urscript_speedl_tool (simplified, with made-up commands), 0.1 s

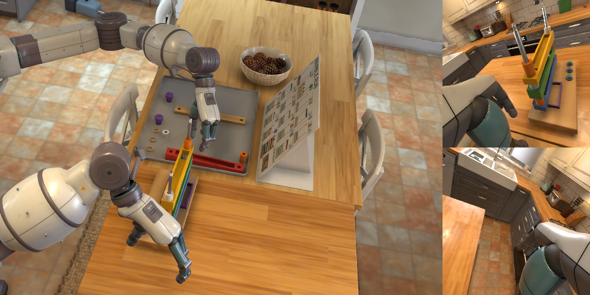R -12 1058 832, 0 100 0, 85 0 -52, 119, tips 21 -14 152, 30 130 154, 6 130 155. L 74 1222 1428, -14 98 -12, -50 4 86, 29, tips 22 -24 153, 22 -92 154, 9 -54 93. Base. Camera 1345, 8 65 75, 99 -12 0

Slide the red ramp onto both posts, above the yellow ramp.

right: speedl(in_tool([0.000, 0.000, 0.000, 0.00, 0.00, 0.00]), a=5)
right: rq_move(0)
right: set_thumb([0.000, 0.000, 0.000])
right: set_index([0.000, 0.000, 0.000])
right: set_middle([0.000, 0.000, 0.000])
left: speedl(in_tool([-0.038, 0.019, 0.056, -0.12, -0.23, 0.70]), a=5)
left: rq_move(194)
left: set_thumb([0.000, 0.000, 0.000])
left: set_index([0.000, 0.000, 0.000])
left: set_middle([0.000, 0.000, 0.000])
set_base([0.000, 0.000, 0.00])
